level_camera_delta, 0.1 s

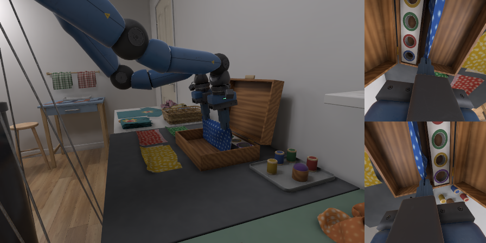R 151 203 739, 12 99 4, 94 -12 30, 2. L 100 203 900, 12 99 4, -95 12 -30, 2. Base. Camera 332, -1 24 97, 100 4 0

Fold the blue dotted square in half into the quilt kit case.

R488512496500500501503 L488513496499500501502 B500500500
